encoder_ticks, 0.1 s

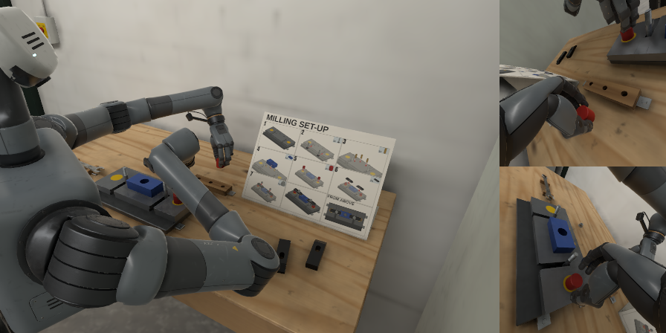R joints 56 18 -62 116 45 -77 29, 403 191 92, 0 0 -100, 38 92 0, 46, tips 17 15 123, 26 78 125, 6 78 124, -13 40 66. L joints 63 55 -48 58 113 -91 -84, 633 303 65, 0 0 -100, 15 99 0, 25, tips 16 -24 124, 25 -65 124, 6 -65 125, -13 -41 61. Torso joints 647. Base. Camera 46 -587 637, 55 68 -49, 78 -63 2
2687,2249,1343,3367,2562,1176,2376,46,17,15,123,26,78,125,6,78,124,-13,40,66,2760,2675,1498,2714,3336,1013,1087,25,16,-24,124,25,-65,124,6,-65,125,-13,-41,61,647,0,0,2048

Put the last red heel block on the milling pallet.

2677,2319,1398,3402,2664,1186,2260,46,17,15,124,27,78,124,6,78,124,-13,41,66,2785,2734,1501,2776,3378,970,1111,10,18,-38,120,24,-59,123,6,-58,122,-13,-41,59,648,0,0,2048
